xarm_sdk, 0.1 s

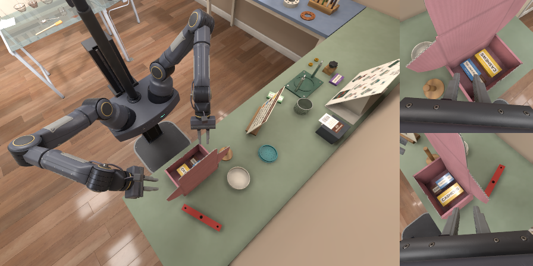R 557 -203 258, 30 48 -83, 82 -57 -3, 25. L 534 87 221, 45 -39 -80, -65 -76 1, 25. Base. Camera 835 -146 1028, -38 27 -88, 66 75 -5
right.set_servo_cartesian([557.1, -202.6, 258.0, -177.7, -34.3, 53.6])
right.set_gripper_position(197)
left.set_servo_cartesian([533.6, 86.8, 220.6, 179.5, -36.6, -40.3])
left.set_gripper_position(190)
base.move(0.0, 0.0, 0.0)

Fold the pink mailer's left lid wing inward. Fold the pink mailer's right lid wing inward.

right.set_servo_cartesian([561.4, -209.9, 264.1, -177.8, -35.3, 63.2])
left.set_servo_cartesian([539.6, 108.0, 233.9, 179.5, -37.1, -49.8])
